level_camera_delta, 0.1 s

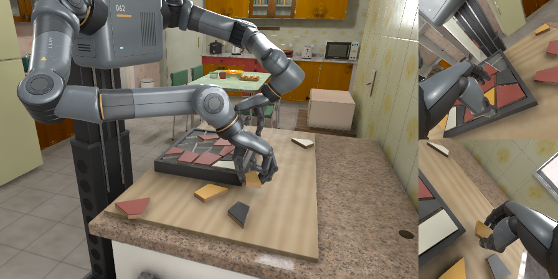R 112 347 647, 2 100 0, 100 -2 5, 29, tips 17 23 124, 25 68 124, 6 69 124, -13 40 60. L 122 321 918, -7 100 3, 98 8 -19, 70, tips 16 -4 124, 28 -90 125, 6 -90 125, -13 -40 66. Base. Camera 414, 1 36 93, 100 -2 0

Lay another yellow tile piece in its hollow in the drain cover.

R492478517500504499485t501513498i499494498m500494498r500501498 L510497534499482498509t500505500i501495500m500496500r500500500 B500500500
